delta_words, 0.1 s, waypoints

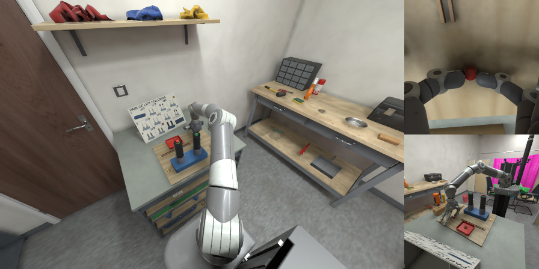R -50 783 814, 0 100 0, -41 0 91, 14, tips 0 -21 157, 30 119 162, 0 16 159, -30 119 162. Camera 1658, 0 68 74, 100 0 0

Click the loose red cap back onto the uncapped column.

R right 0 close 6t500502501i500506494m500496501r500505495
